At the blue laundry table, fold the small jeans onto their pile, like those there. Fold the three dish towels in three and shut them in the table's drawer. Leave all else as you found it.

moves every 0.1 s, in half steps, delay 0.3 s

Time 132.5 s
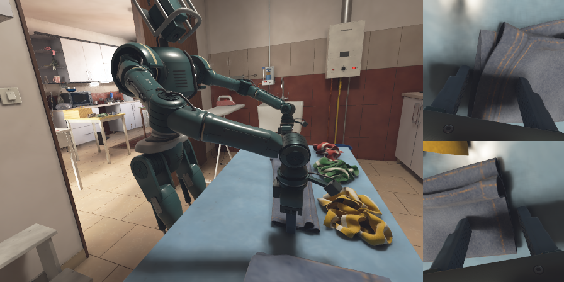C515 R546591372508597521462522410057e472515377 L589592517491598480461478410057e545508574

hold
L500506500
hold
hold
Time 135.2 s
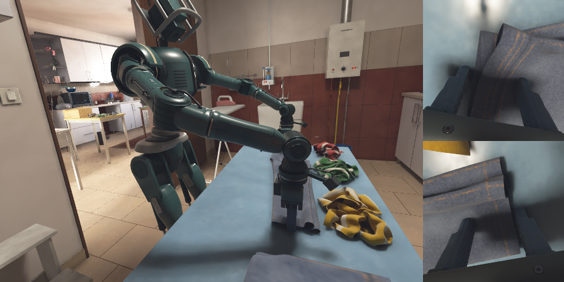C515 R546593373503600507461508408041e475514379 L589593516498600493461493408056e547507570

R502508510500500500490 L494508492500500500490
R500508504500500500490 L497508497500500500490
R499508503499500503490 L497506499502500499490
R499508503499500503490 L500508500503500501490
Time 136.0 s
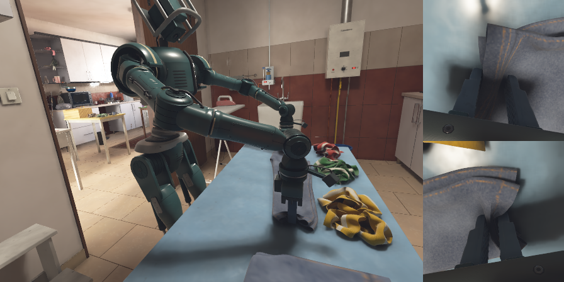C515 R547593376503600507461507408011e475514379 L588593512498600493461493408025e547508569

R498510501501500502495 L501508502503500501492
L502510504503500501494
L502510504502500499495
L502510504502500499495
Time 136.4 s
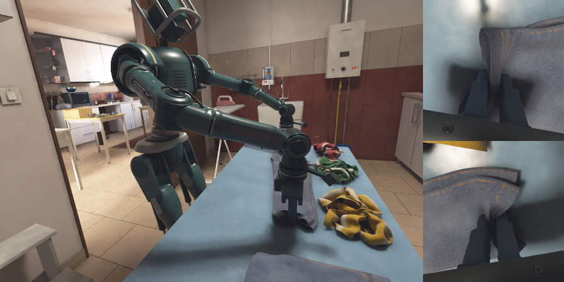C515 R548592376503600507461508408009e475514379 L588593512498600493461493408011e547508569

hold
R498510501
hold
hold
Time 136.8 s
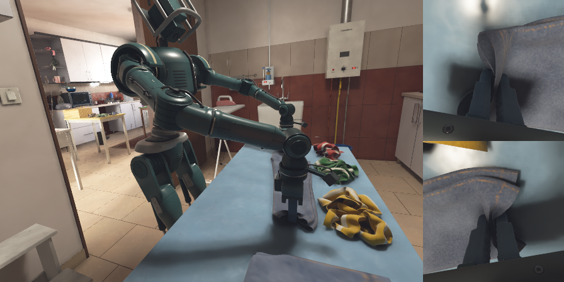C515 R548592376503600507461508408009e475514379 L588592512498600493461493408008e547507569

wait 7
R498508501 L500510506
Re497508497 Le500508504
Re495514493 Le500514506
Re494518492 Le500516506
Re494518492 Le500518506
Re494520490 Le499522509
Re494524490 Le499524509
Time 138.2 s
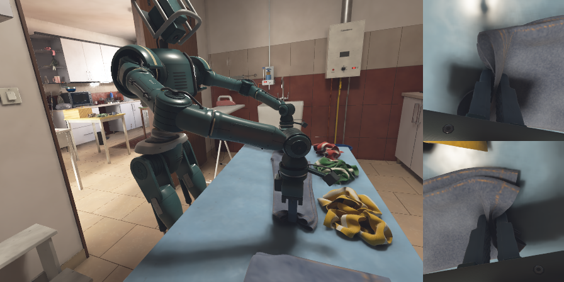C515 R548592376503600507461507408009e474516378 L588592512498600493461493408008e548509570

Re494526490 Le499524509
Re494526490 Le499526509
Re494526492 Le499528509
Re495524493 Le500526506
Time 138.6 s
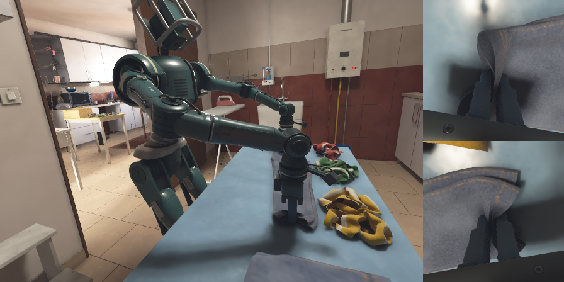C515 R548592376503600507461507408009e473520375 L588592512498600493461493408008e548514573

Re497524493 Le500522506
Re497526493 L500510504501500502500e500524506
Re498524494 Le500524504
Re498518496 Le499520503
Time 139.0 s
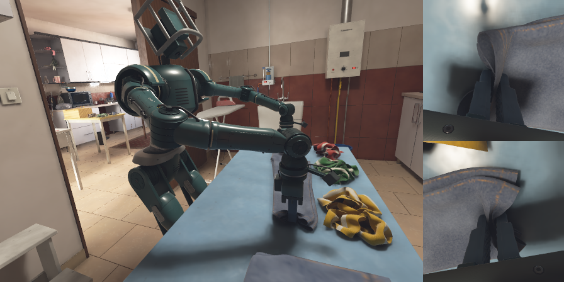C515 R548592376503600507461507408009e472525373 L588592512498600493461493408008e548519574

R498510501e499514498 L500512504e501516502
Re499512498 Le500512500
hold
hold
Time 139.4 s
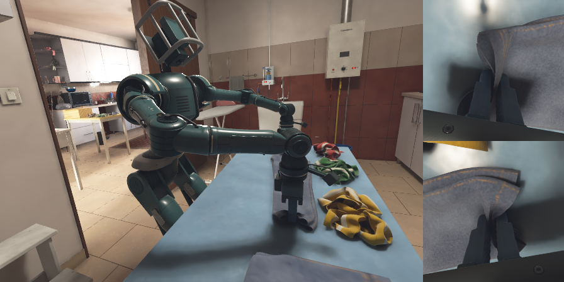C515 R548592376503600507461507408009e471529372 L588592512498600493461492408008e547523576

hold
R502498504
R500492506
R503482512499500503500
R507470517
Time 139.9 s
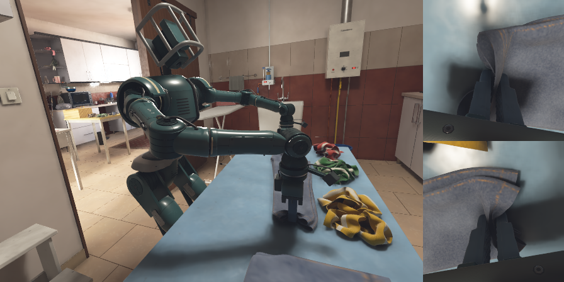C515 R548592376503600507461508408009e472529372 L588592512498600493461492408008e547523576

R512460523498500501500
R511458528498500501500
R514458529496500502500
R514462529492500501500
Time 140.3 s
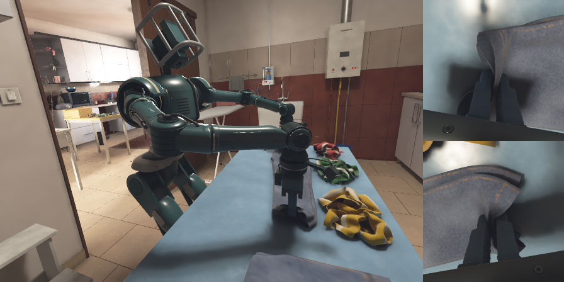C515 R548587379502600506461506408009e473527372 L588592512498600493461492408008e547523576

R513464531490500502500
R514466533492500501500
R517466536492500501500
R517468536490500502500
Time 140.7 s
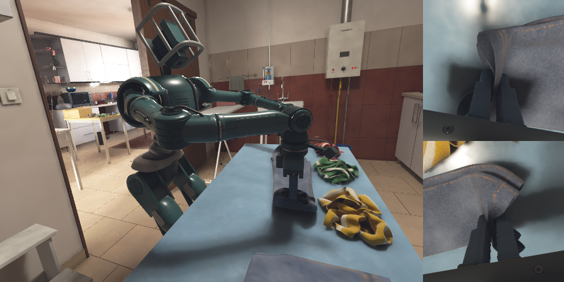C515 R551578385501600501461502408009e477523374 L588592512498600493461492408008e547523576

R518470538489500500500
R517470541489500500500
R517472543492500501500
R520474544492500501500
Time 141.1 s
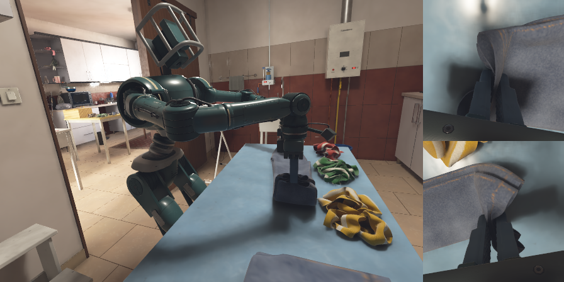C515 R554570393500600494461495408009e483519378 L588592512498600493461492408008e547523576

R519478540492500501500
R516484534492500501500
R513488527494500500500
R508492520496498500500
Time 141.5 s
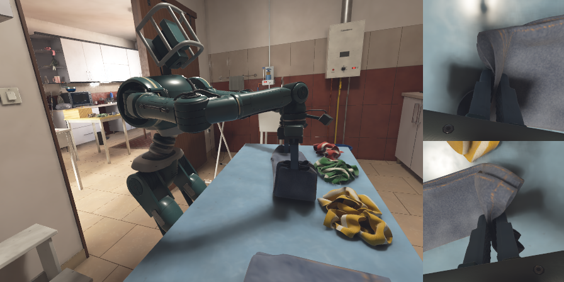C515 R558564402500599487461488409009e489516384 L588592512498600493461492408008e547523576

R505496511
hold
hold
hold
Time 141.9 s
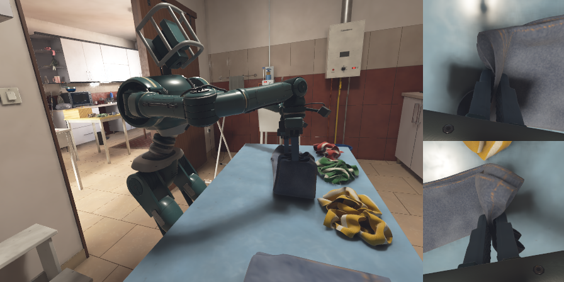C515 R560561407500599483462484409008e492514387 L588592512498600493461492408008e547523576

hold
hold
R503502501
hold
R503502501
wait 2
R505502507498500501500
R508502514496500500500
R509502522494500500500
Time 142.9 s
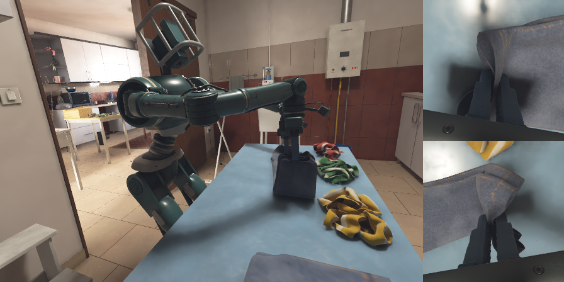C515 R561562408500599483462484409008e493514387 L588592512498600493461492408008e547523576

R512504530492500501500
R515506537489500500500
R517508541487500501500 L500512504503500501500
R517512541487500501500
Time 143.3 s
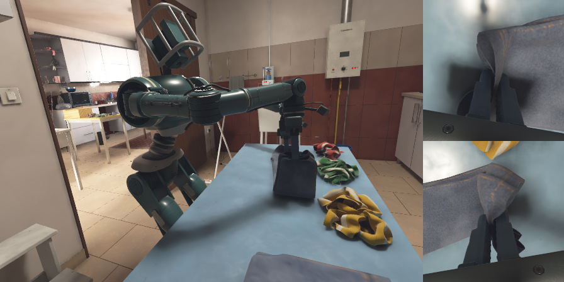C515 R563562412499598479462480410008e496514391 L588592512498600493461492408008e547523576

R517514541487498501500
R516514539487498501500
R515514537487498501500
R514516535489498500500
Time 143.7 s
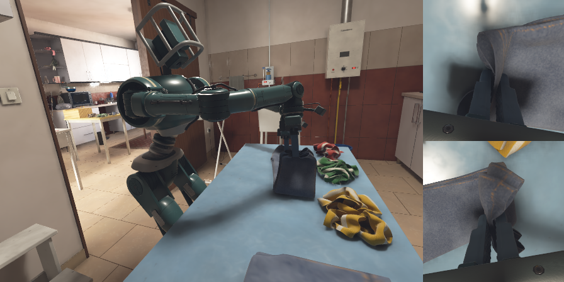C515 R566564421499595470462472412008e502514401 L588592512498600493461493408008e548523576

R514518535489500500500
R514518535489500500500
R514520535492498501500
R514524535494498500500
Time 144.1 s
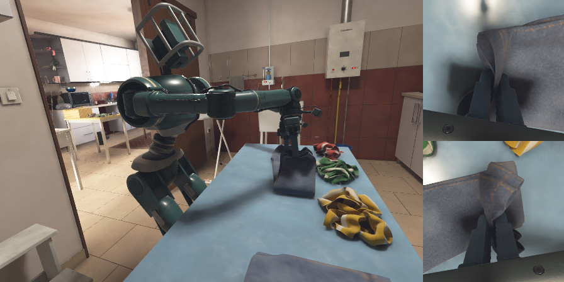C515 R569568429498592462463464414008e506515411 L588592512498600493461493408008e548523576

R514526533496500500500
R513530531496500500500
R513532531494498500500
R513534531494498500500
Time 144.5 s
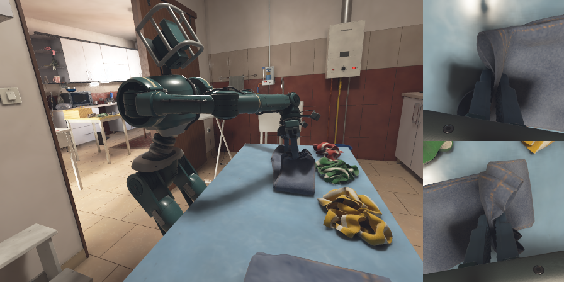C515 R572573436498590457464459416008e509517421 L588592512498600493461493408008e548523576

R512534530494500500500
R512534523496500500500
R509530522496498500500
R509522516e496522543
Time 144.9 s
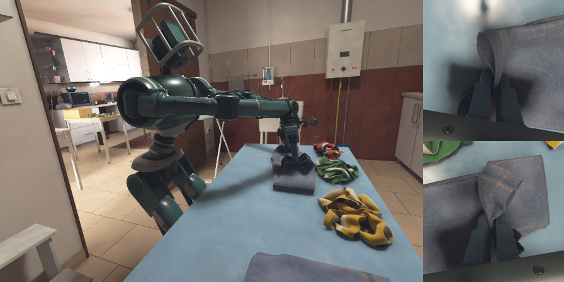C515 R575580442498588453464455418008e510521434 L588592512498600493461493408008e548523576

R505516511e496528532
R502510506e498520516
Re501504502
R500502500498500501500
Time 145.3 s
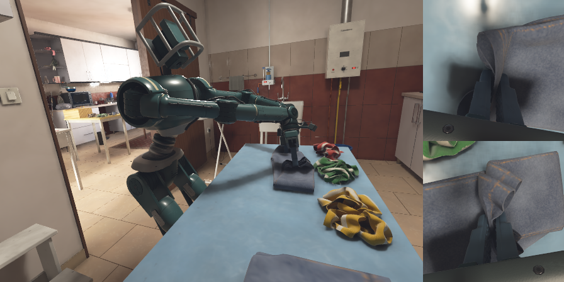C515 R576585446498587451465454419008e509526443 L588592512498600493461493408008e548523576

hold
hold
hold
hold
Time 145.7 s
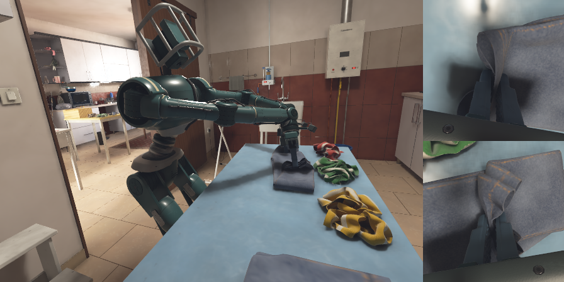C515 R576585446498587451465453419008e509527444 L588592512498600493461493408008e548523576

R503500501502500499540
R503498503506500498540
R504496505510500498537
R505496507514500497500
R506498508515500494500
R506500508516500491500
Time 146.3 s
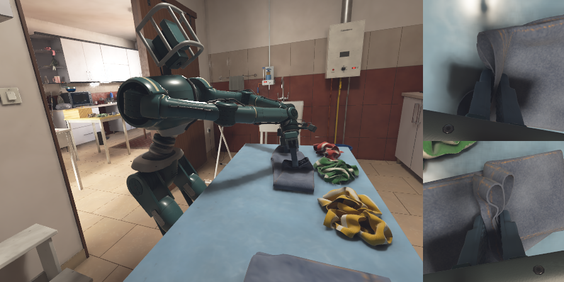C515 R576585447499588453465456418026e509526441 L588592512498600493461493408008e548523576

R507502512517500493500
R506504515517500493500
R507504517519500492500
R508502514519500492500
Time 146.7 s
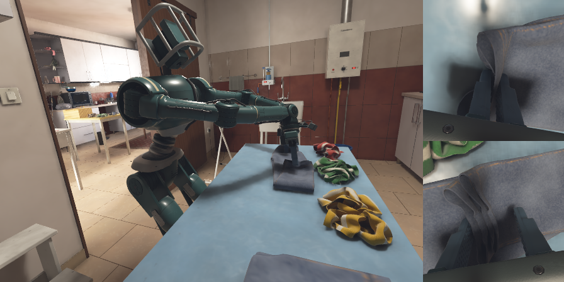C515 R577584448504593463463467413049e509527433 L588592512498600493461493408008e548523576

R509502516518500491500
R508502519516500491500
R508502519517500493500
R508500520519500492500
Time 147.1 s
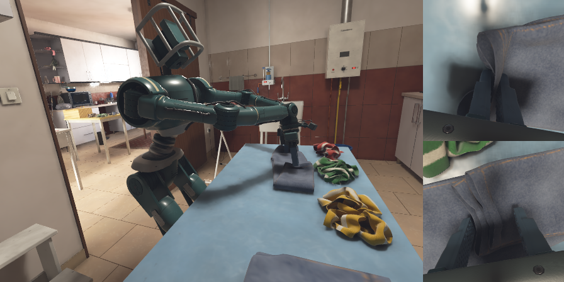C515 R579585452510597476461482410049e508528427 L588592512498600493461493408008e548523576

R511500521518500491500
R512498525516500491500
R511498526514500492500
R509498522513500495500
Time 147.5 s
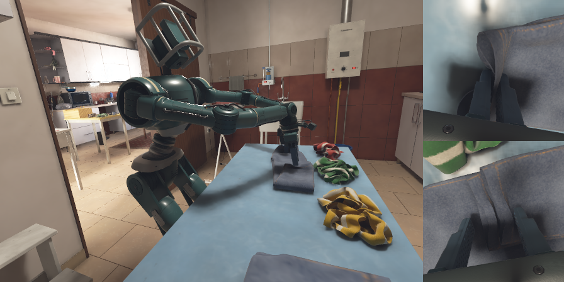C515 R580585456516598489460496408049e507530423 L588592512498600493461493408008e548523576

R509498516511500495500
R507500512507500497500
hold
hold
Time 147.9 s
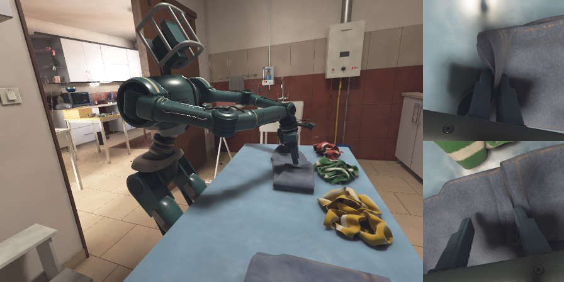C515 R582584461521598499461508408049e507531422 L588592512498600493461493408008e548523576

hold
R500488500
R500474500
R497458497499500498500
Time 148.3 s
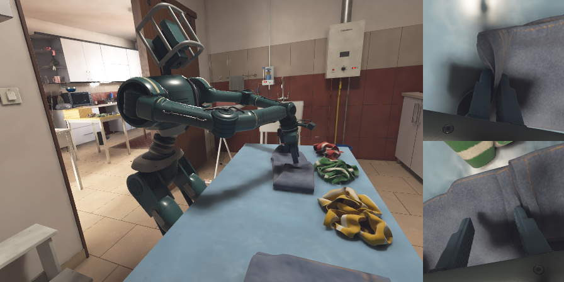C515 R583584462523597501461510409049e507531422 L588592512498600493461493408008e548523576

R496448495
R493454492e501486487
R489466489499498503500e499492487
R488478486500498504500
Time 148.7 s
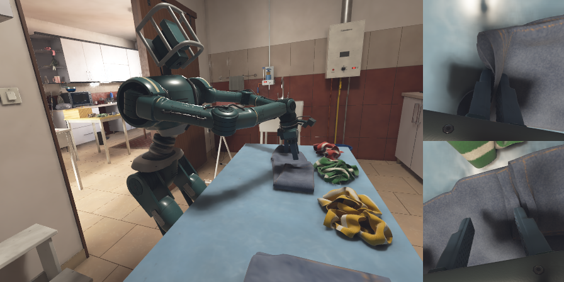C515 R582577462524597501461510409049e507528419 L588592512498600493461493408008e548523576

R485482480500500504500
R483486475
R482486471497500503500
R477488466498500505500
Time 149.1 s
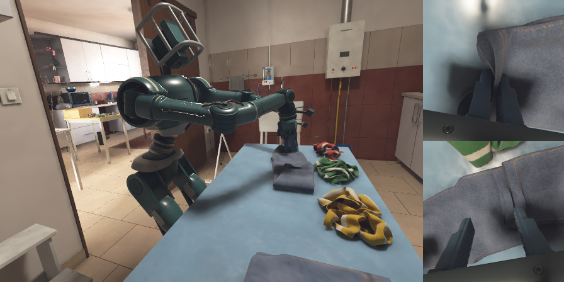C515 R580569459522598501461509408049e506526416 L588592512498600493461493408008e548523576

R476488462500500504500
R473490455500500504500
R471490451498500505500
R469492446498500505500
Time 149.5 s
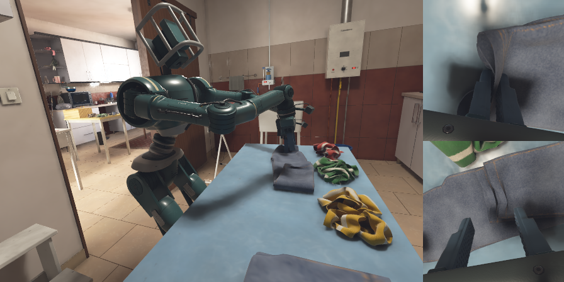C515 R575566452519598500461507408049e504526408 L588592512498600493461493408008e548523576

R468492442500500504500
R465494436500500504500
R464494433498500505500e464508450
R460496428498500505500
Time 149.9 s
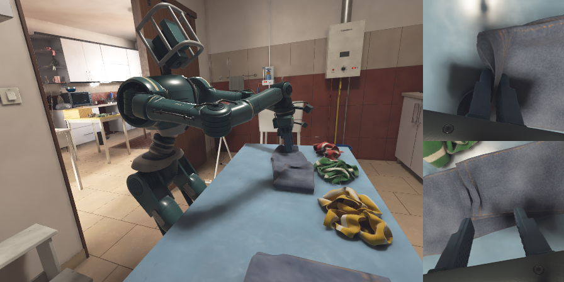C515 R568564441517599499461506408049e498525397 L588592512498600493461493408008e548523576

R457498422498500505500
R456496419
R454496413500500504500
R452498409498498505500
